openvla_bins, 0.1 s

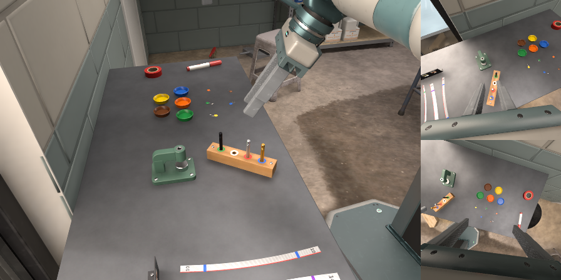R -28 -379 805, 4 79 61, -28 -58 77, 128. L 84 -73 637, -46 66 59, 11 -61 78, 34. Camera 508, -4 -79 -61

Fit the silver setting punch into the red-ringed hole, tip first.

done
